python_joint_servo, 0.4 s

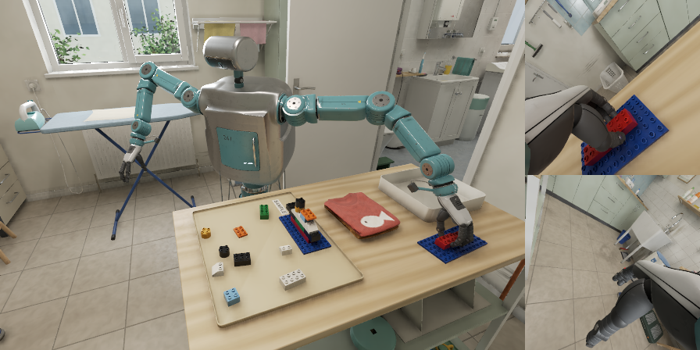R joints 48 116 -85 131 10 -14 82, 322 -467 -4, 0 0 -100, 100 0 0, 96, tips 15 -12 123, 21 106 124, 4 106 125. L joints 61 103 -84 66 106 -25 11, 319 804 33, -1 3 -100, -67 -74 -1, 26, tips 13 -26 124, 20 -66 125, 3 -67 126. Torso joints 198. Base. Camera 1133 554 604, -80 -36 -47, -40 92 -1
right.servo_j([0.839, 2.032, -1.478, 2.282, 0.178, -0.252, 1.439])
right.gripper.move(0.096)
right.move_thumb(0.015, -0.012, 0.123)
right.move_index(0.021, 0.106, 0.124)
right.move_middle(0.004, 0.106, 0.125)
left.servo_j([1.065, 1.805, -1.469, 1.153, 1.853, -0.438, 0.189])
left.gripper.move(0.026)
left.move_thumb(0.013, -0.026, 0.124)
left.move_index(0.020, -0.066, 0.125)
left.move_middle(0.003, -0.067, 0.126)
torso.move(0.198)
base.move(0.000, 0.000, 0.000)

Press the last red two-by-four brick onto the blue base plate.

right.servo_j([0.837, 2.032, -1.476, 2.283, 0.179, -0.254, 1.438])
left.servo_j([1.066, 1.788, -1.493, 1.136, 1.873, -0.417, 0.176])
left.gripper.move(0.011)
left.move_thumb(0.016, -0.054, 0.115)
left.move_index(0.020, -0.049, 0.119)
left.move_middle(0.004, -0.055, 0.121)
